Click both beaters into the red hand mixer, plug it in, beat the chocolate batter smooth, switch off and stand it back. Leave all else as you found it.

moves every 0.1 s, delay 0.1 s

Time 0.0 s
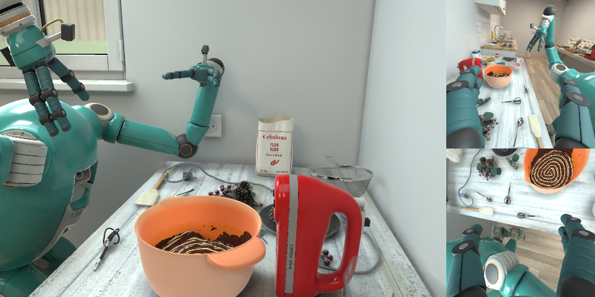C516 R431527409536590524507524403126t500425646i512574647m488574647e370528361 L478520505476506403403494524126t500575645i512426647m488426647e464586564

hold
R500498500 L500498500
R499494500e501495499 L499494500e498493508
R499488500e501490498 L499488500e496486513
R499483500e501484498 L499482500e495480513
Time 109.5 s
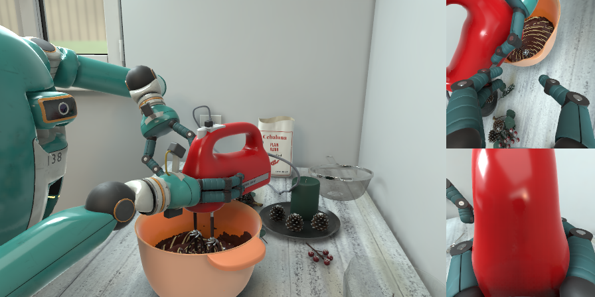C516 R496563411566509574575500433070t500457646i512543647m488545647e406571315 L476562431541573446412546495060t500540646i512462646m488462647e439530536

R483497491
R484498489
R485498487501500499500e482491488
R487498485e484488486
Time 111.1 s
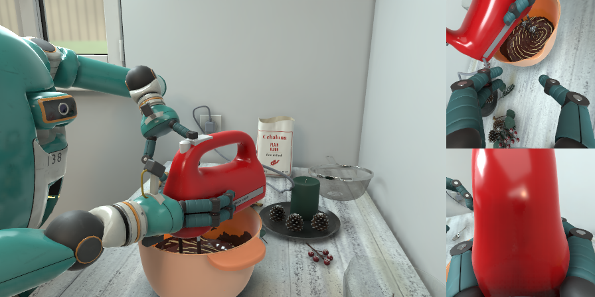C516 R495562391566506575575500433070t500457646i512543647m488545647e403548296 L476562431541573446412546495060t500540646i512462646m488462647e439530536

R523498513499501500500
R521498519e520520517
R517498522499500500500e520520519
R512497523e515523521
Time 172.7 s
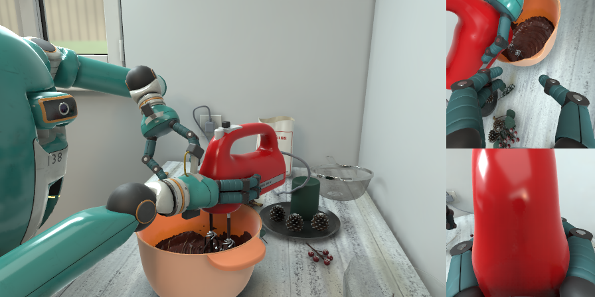C516 R503563413567509574574500433070t500457646i512543647m488545647e413571317 L476562431541573446412546495060t500540646i512462646m488462647e439530536

R480498503
R481498499
R482497496501499499500
R483498494
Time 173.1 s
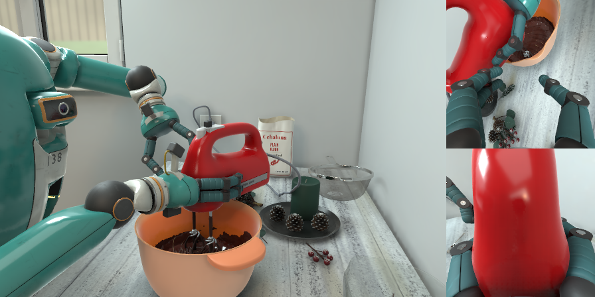C516 R494563412566509574574500433070t500457646i512543647m488545647e406572316 L476562431541573446412546495060t500540646i512462646m488462647e439530536

R484498492501500499500e481499494
R485498491e481498494
R487498490501500499500e484494490
R489498489e487490488
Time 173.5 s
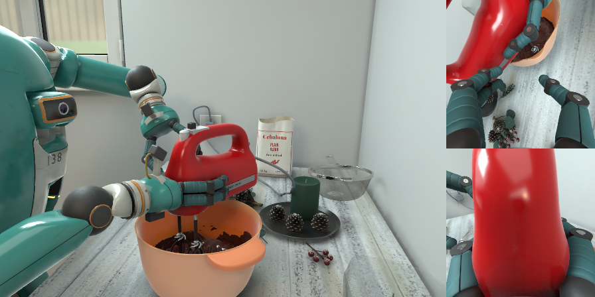C516 R489562408567508574574500433070t500457646i512543647m488545647e398571313 L476562431541573446412546495060t500540646i512462646m488462647e439530536

R490499488e489489487
R491497488501500499500
R492498487
R494497487
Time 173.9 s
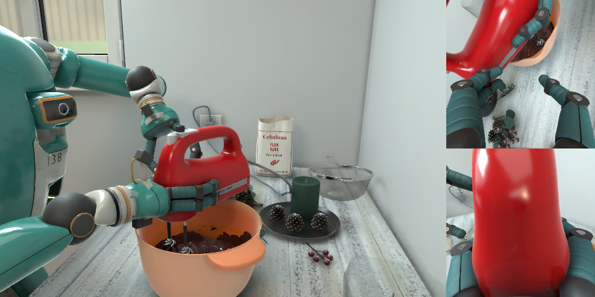C516 R485562402567507574574500433070t500457646i512543647m488545647e393566307 L476562431541573446412547495060t500540646i512462646m488462647e439530536

R495498488
R497498488501500499500
R498498488
R500498488
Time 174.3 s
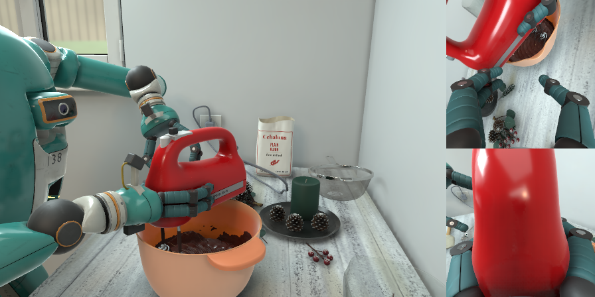C516 R484562397567507574574500433070t500457646i512543647m488545647e391559302 L476562431541573446412546495060t500540646i512462646m488462647e439530536

R501498488
R503498489501500499500
R504498489
R506497490
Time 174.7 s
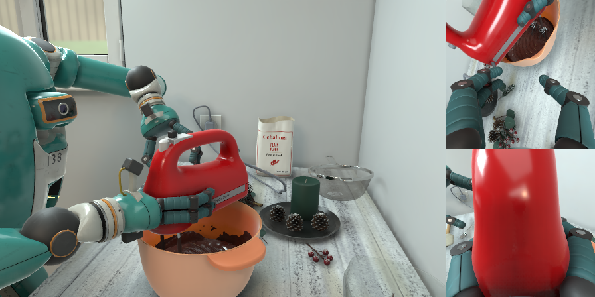C516 R485562392567506574574500433070t500457646i512543647m488545647e392552297 L476562431541573446412546495060t500540646i512462646m488462647e439530536

R507498492
R510498493
R511498495
R513497496500500500500
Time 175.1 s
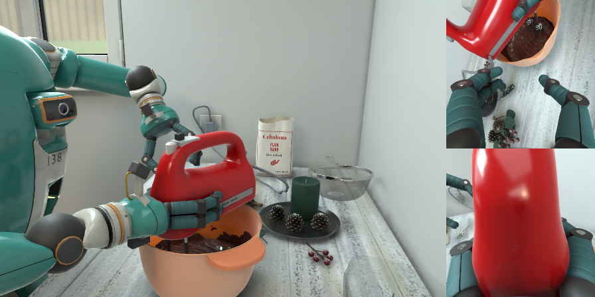C516 R490563389567506574574500433070t500457646i512543647m488545647e396548295 L476562431541573446412546495060t500540646i512462646m488462647e439530536

R515497498
R518498502
R520498506500500500500
R523498512
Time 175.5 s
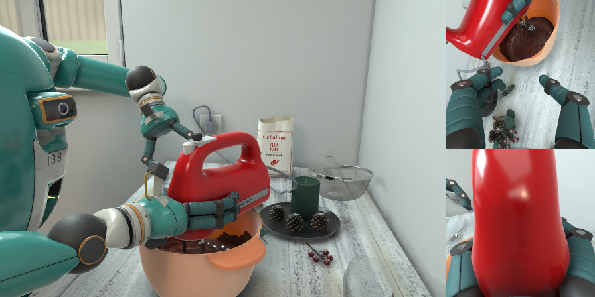C516 R498562390567507574574500433070t500457646i512543647m488545647e404547296 L476562431541573446412546495060t500540646i512462646m488462647e439530536

R525498518499500500500
R523498527
R518497534499500501500
R508498536
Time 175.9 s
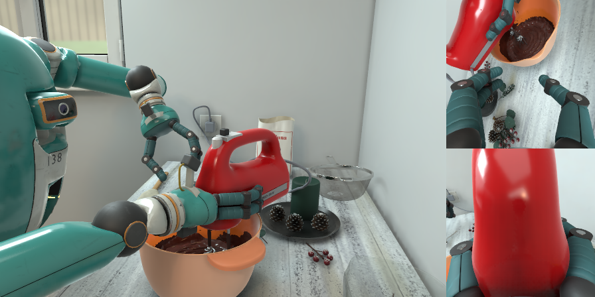C516 R507563401566509574575500434070t500457646i512543647m488545647e415557305 L476562431541573446412546495060t500540646i512462646m488462647e439530536

R498498534
R488498526
R483497517
R480498508
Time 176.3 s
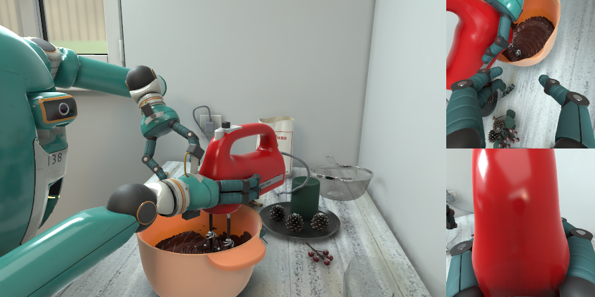C516 R502563413566509574575500433070t500457646i512543647m488545647e413570316 L476562431541573446412546495060t500540646i512462646m488462647e439530536

R480498503
R480498499
R482498496501500499500
R483498493
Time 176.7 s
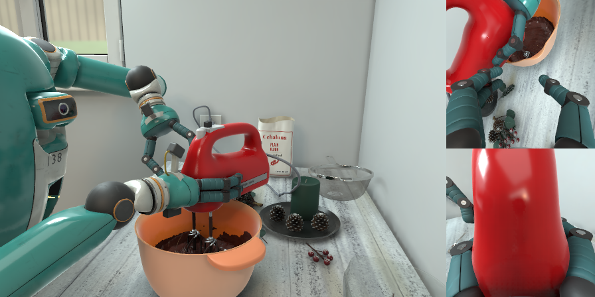C516 R495563412566509574574500433070t500457646i512543647m488545647e406573316 L476562431541573446412546495060t500540646i512462646m488462647e439530536

R484498492501500499500
R485497491
R487498490
R489498489501500499500
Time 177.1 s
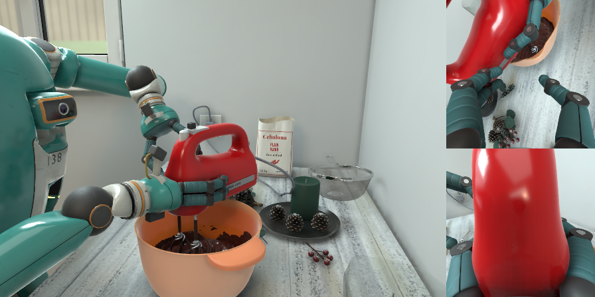C516 R488563408567508574574500433070t500457646i512543647m488545647e399570312 L476562431541573446412546495060t500540646i512462646m488462647e439530536

R490498488
R491497488
R493498488
R494499487501500499500
